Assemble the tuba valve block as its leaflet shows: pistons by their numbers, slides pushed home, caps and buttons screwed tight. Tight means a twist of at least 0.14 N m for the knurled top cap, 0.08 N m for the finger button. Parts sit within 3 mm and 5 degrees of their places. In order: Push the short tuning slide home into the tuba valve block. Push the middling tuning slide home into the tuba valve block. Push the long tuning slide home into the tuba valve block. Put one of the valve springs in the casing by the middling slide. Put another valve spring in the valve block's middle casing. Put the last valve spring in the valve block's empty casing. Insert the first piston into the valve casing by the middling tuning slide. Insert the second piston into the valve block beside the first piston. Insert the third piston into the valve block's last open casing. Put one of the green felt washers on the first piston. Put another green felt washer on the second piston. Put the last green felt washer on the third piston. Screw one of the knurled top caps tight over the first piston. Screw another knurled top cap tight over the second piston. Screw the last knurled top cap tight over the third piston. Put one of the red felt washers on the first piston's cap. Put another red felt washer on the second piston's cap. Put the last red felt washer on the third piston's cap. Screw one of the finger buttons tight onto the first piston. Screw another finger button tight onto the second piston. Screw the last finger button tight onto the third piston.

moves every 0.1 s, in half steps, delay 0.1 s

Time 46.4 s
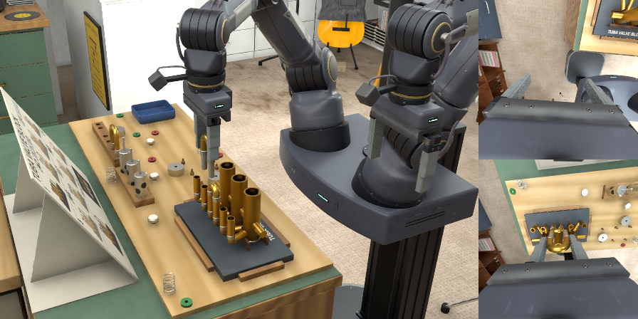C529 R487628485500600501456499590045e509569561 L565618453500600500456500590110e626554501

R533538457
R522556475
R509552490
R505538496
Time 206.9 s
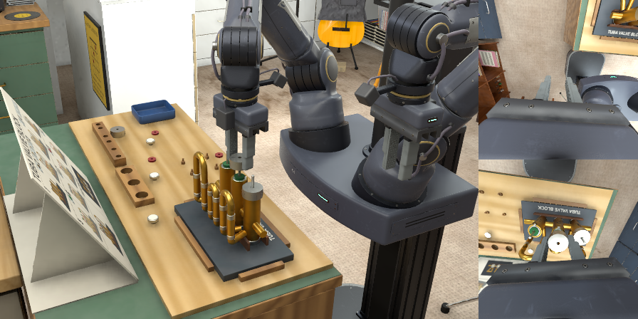C529 R501638494500600500562500421038e504566571 L565618453500600500456500590029e633561491

R499498503
hold
R501502502
R501506502
R502506504
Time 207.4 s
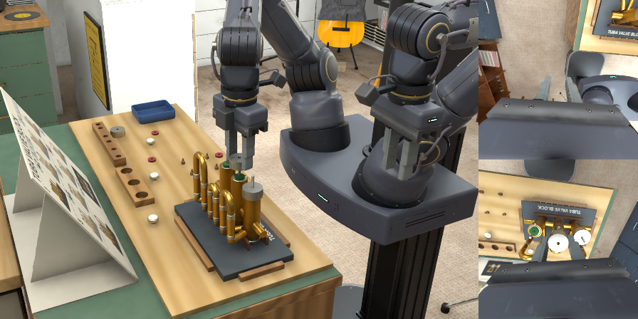C529 R501638494500600500561500421038e504566571 L565618453500600500456500590029e633561491

R502504504
R501502502
R501504502
R501504502
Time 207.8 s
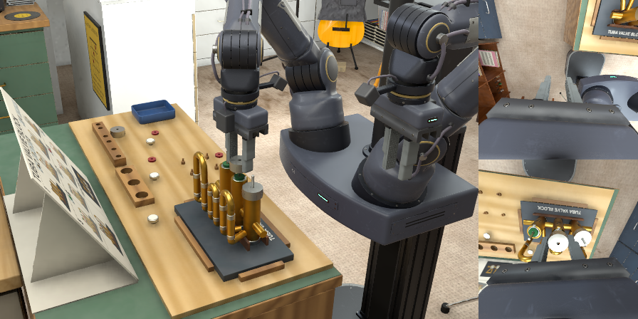C529 R501639494500600500561500421038e504566571 L565618453500600500456500590029e633561491

R502504504
R500506504
R500508504
R501508502
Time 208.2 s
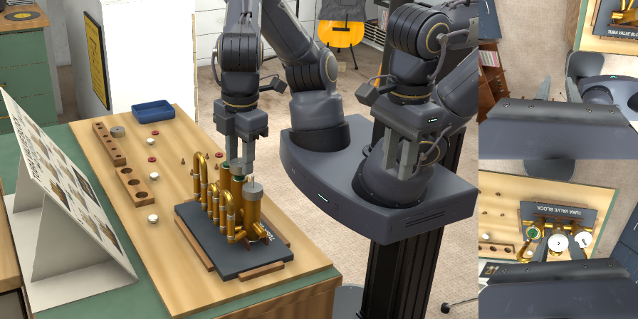C529 R501641494500600500561500421038e504566571 L565618453500600500456500590029e633561491

R501508502
R501508502
R502508504
R502508504
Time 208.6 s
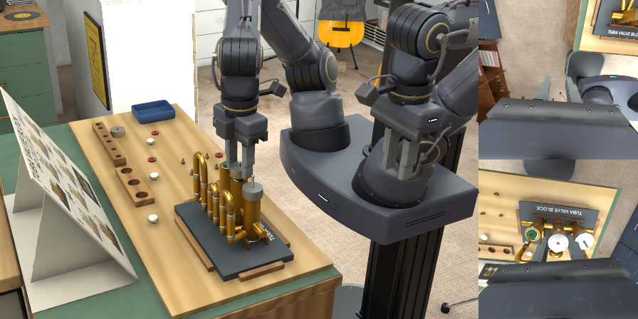C529 R501643494500600500561500421038e504567570 L565618453500600500456500590029e633561491

R502508504
R499508503
R499508503
R501508502
